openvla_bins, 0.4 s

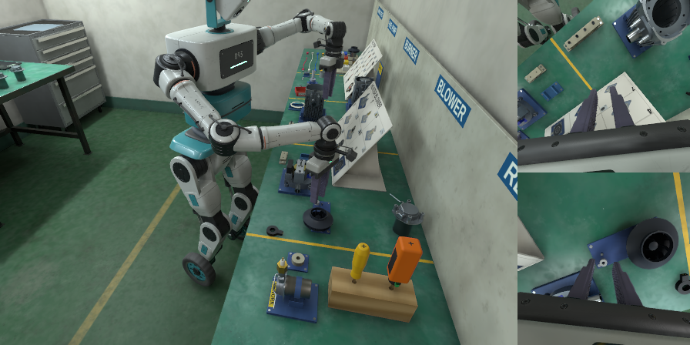R 202 81 1044, -1 81 59, -66 44 -61, 36. L 300 -340 1330, 0 81 58, 62 -45 64, 26. Base. Camera 713, 0 -81 -58

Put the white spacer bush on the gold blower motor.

129 129 129 128 128 128 71 128 128 128 128 128 128 51 128 128 128
